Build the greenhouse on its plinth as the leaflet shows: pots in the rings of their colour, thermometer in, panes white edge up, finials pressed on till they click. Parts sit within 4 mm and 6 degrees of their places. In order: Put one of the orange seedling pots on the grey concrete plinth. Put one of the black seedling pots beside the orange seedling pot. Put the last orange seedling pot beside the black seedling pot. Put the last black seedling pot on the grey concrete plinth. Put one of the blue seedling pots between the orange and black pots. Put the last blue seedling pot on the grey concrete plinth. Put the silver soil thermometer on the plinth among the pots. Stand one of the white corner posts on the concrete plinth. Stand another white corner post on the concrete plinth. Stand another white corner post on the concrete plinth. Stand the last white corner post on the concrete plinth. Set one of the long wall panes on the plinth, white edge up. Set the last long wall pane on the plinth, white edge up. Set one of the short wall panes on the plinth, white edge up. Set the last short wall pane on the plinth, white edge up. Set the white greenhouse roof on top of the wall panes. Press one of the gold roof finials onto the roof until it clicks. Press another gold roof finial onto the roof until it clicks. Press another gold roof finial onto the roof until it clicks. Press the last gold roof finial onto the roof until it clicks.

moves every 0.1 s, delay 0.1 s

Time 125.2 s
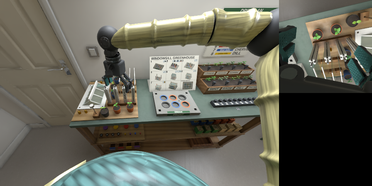C544 R470585350500600501410500543112e586516320 E525544

hold
R500498500
R500495500e500495500
R500490500e500489500
R500484500e500483500
R500480499e500480500
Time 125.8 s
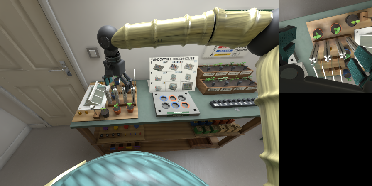C544 R470585350500600501410500543112e586516319 E525544

R500475500e500478500
R499474500e500477499
R499476500e499478499
R500479499e500480500
R500479500e500480500
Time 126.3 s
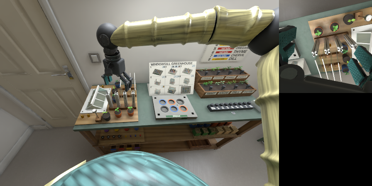C544 R470583350500600501410500543112e586515319 E525544

R500480500e500480500
R500482500e500480500
R500481500e500480500
R500480500e500480500
R500479500e500480500
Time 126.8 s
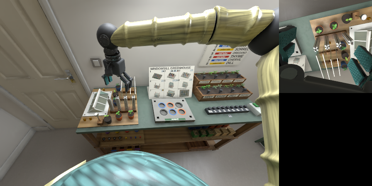C544 R470584350500600501410500543112e586515319 E525544

R500480500e500480500
R499481500e500481501
R499479500e500479500
R500479500e500479500
R500479499e500479500
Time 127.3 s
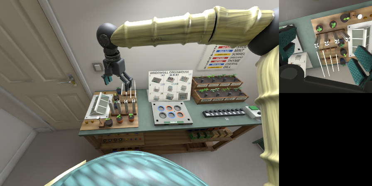C544 R470584350500600501410500543112e586515319 E525544

R500479499e500479500
R500479500e500479500
R500479500e500479500
R500480500e500479500
R500481500e500480501
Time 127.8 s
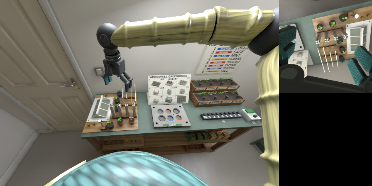C544 R470584350500600501410500543112e586515319 E525544

R500484500e500481502
R500489500e500486501
hold
hold
hold
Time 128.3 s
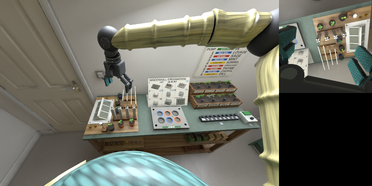C544 R470586350500600501410500543112e586516320 E525544

hold
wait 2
R499499500
R499500502501501501500
R498501504503501502500
R497501505504501503500e502495497
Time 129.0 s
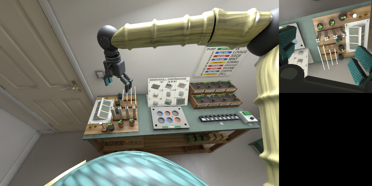C544 R470586350499600502410498543112e586516319 E525544

R496501507505502504500e501492495
R495501508507502505500e502491494
R494501509508502505500e503492494
R494500512508503506500e504491493
R493500513509503508500e505490492
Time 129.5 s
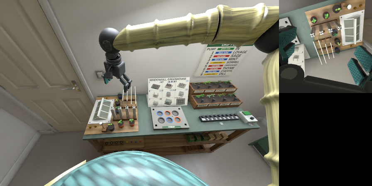C544 R467586355492599513412486545112e587512317 E525544

R492499513510502509500e506489491
R491497512511501510500e507488490
R491495512511500511500e507487489
R490493511511499512500e507486488
R490492510511499513500e507485487
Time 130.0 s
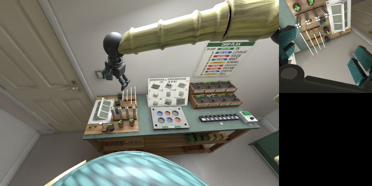C544 R462585362475592531418463543112e590505311 E525544

R489490508511498513500e507485486
R489489505510497514500e507485485
R489488501510495514500e507483483
R491488499509494514500e506482483
R492489496508493514500e504481482
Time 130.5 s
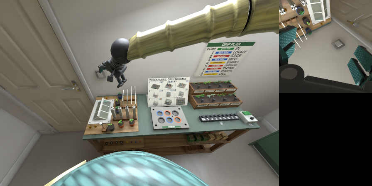C544 R456580364452576545428437529112e592496303 E525544

R494492493507492513500e501480481
R498497491505492510500e497478480
R504503491503493507500e493477479
R509509492501493505500e489477480
R514515493499494502500e486477481
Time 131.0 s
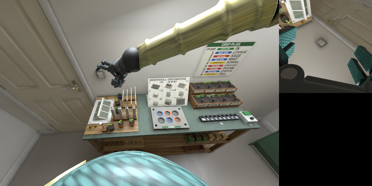C544 R456579361433561543438423513112e590485293 E525544

R519518493497495498500
R523521492495495496500
R527522490493496494500e479477479
R532523489492497492500e476476478
R538523487491498490500e476476477
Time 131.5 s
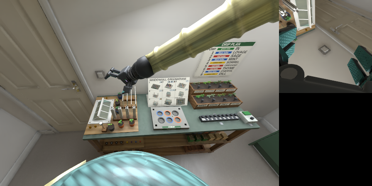C544 R468589356433567532434427514112e582474283 E525544

R541522487490499489500e478479479
R544521487490500487500e478481479
R547519487490501486500e478482480
R549516487490502486500e478484480
R550513487490504485500e479485481
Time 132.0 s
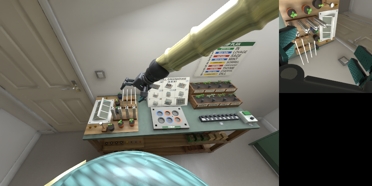C544 R492601349449584518420446525112e574466273 E525544

R550510487491505484500e480487482
R550507488491505485500e481488483
R549505488492506485500e481489484
R546503489493506485500e482490486
R542501490494506486500e484492487
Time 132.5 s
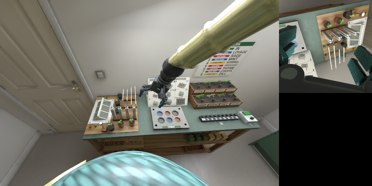C544 R519605342474596508413473540112e567460264 E525544

R538499491495506488500e485493488
R535498492496505489500e487494489
R530497493497505490500e488495492
R524497494498504492500e490496493
R518497495498503493500e491497495
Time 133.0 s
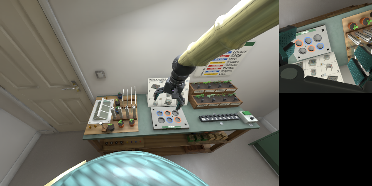C544 R538604337494600502414494551112e563457259 E525544

R512498497498502495500e493498497
R507498499499501497500e495499498
Re497499499
R500500500
hold
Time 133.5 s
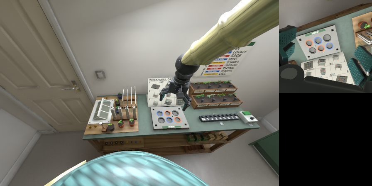C544 R543603336500600500415500553112e561456258 E525544

hold
R500500500
B500500502
B500500507
B500500514
B500500521
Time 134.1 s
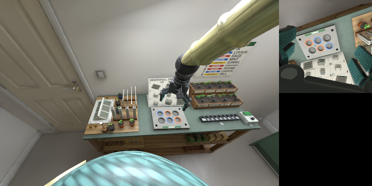C544 R543603336500600500415500553112e561456259 E525544

R498500501 B500500527
B500500532
B500500538
B500500544
B500500549
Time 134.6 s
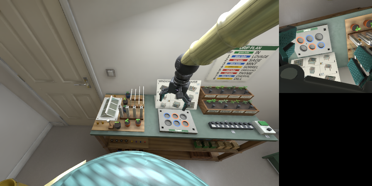C544 R543603336500600500415500553112e560456259 E525544

B500500555
B500500560
B500500564
R499500500 B500500567
B500500572
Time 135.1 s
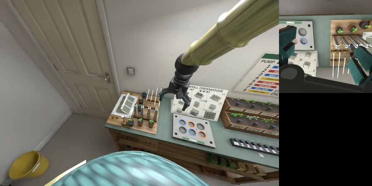C544 R543603336500600500415500553112e560456260 E525544

B500500575
B500500578
R499499500 B500500581
B500500583
R499500500 B500500584
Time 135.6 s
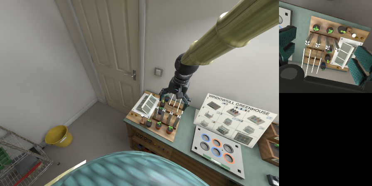C544 R543603336500600500415500553112e559456260 E525544

B500500585
B500500586
B500500587
B500500586
B500500585
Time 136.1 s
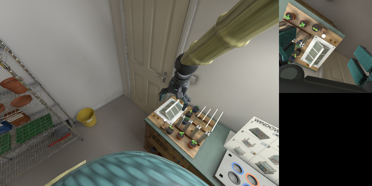C544 R543603336500600500415500553112e559456260 E525544

B500500584
B500500583
B500500581
B500500577
B500500575
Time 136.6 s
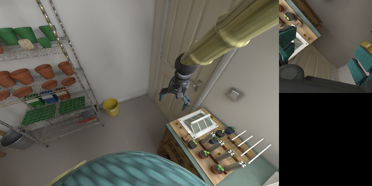C544 R543603336500600500415500553112e559456260 E525544

B500500572
B500500568
B500500564
B500500559
B500500554
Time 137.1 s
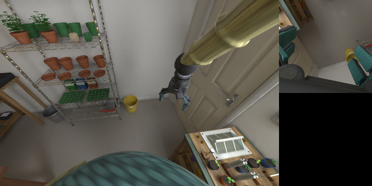C544 R543603336500600500415500553112e560456260 E525544

B500500549
R501499499 B500500544
B500500538
B500500531
B500500526
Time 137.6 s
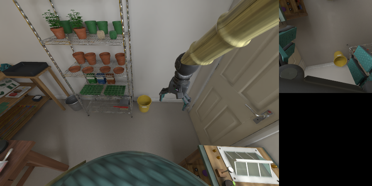C544 R543603336500600500415500553112e560456259 E525544

B500500520
B500500514
R501500500 B500500507
B503500502
B513500500
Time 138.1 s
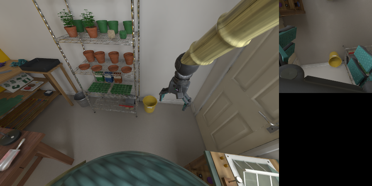C544 R544603336500600500415500553112e561456258 E525544

B527500500
B540500500
R502503505 B550500500
B556500500
B557500500
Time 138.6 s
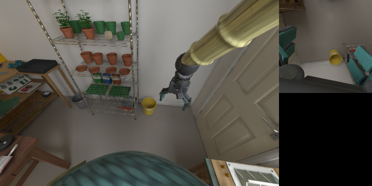C544 R544603336500600500415500553112e562456261 E525544

B554500500
B548500500
B538500500
B525500500
hold
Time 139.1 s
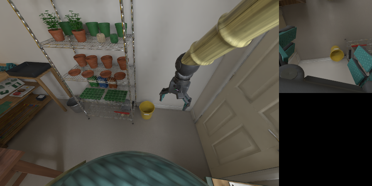C544 R543604335500600499415500553112e561456258 E525544

B502500496
B500500489
B500500480
B499500473
B499500465
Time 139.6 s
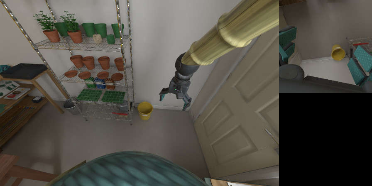C544 R544603336500600500415500553112e561456257 E525544

R500499498 B499500458
B500500452
B500500446
R501501501500501500500 B500500439
B500500433
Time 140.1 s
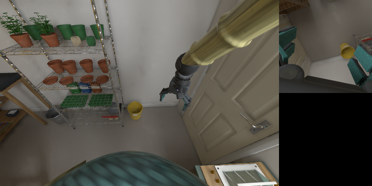C544 R544603336500600500415500553112e562456256 E525544

R500499498 B500500429
B500500426
B500500422
B500500420
R500500500 B500500417
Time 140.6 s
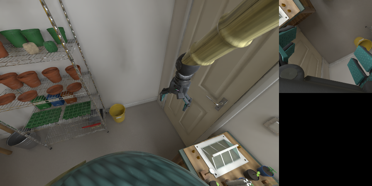C544 R544603336500600500416500554112e562456256 E525544

B500500415
B500500415
B500500416
B500500418
B500500419
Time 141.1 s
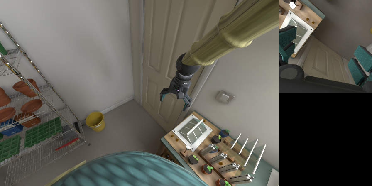C544 R544603336500600500416500554112e562456256 E525544

B500500420
B500500423
B500500428
B500500432
B500500437
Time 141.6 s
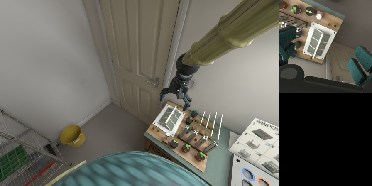C544 R544603336500600500416500554112e562456256 E525544

B500500442
B500500449
R499500500 B500500456
B500500462
B500500469
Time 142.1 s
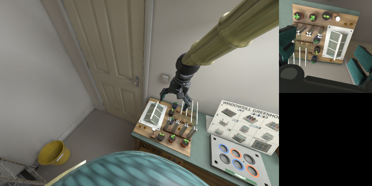C544 R544603336500600500416500554112e561456257 E525544

B500500477
R499500501 B500500485
R498500501500499500500 B500500493
hold
hold
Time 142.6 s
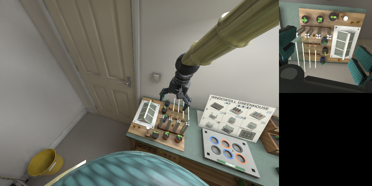C544 R543603336500600500415500553112e561456258 E525544

hold
hold
E496501
E478504
E447510
E413516
